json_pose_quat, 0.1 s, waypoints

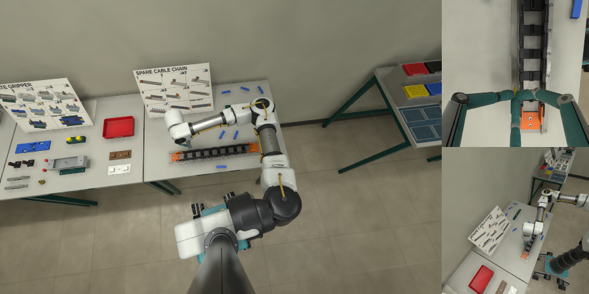R 470 44 86, -1 -4 -100, -77 63 -2, 0, tips 0 -8 198, 6 3 198, -4 2 198. Base. Camera 35 -22 1096, 34 -10 -93, -28 -96 0
{"arm": {"position": [0.470, 0.044, 0.086], "rotation": [0.011, 0.427, -0.904, 0.015], "gripper": 0.000, "thumb": [0.000, -0.008, 0.198], "index": [0.006, 0.003, 0.198], "middle": [-0.004, 0.002, 0.198]}, "base": [0.000, 0.000, 0.000]}

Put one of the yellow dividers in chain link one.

{"arm": {"position": [0.441, 0.084, 0.061], "rotation": [0.004, 0.427, -0.904, 0.002], "thumb": [0.000, -0.002, 0.196], "index": [-0.001, -0.003, 0.195], "middle": [0.003, -0.001, 0.195]}}
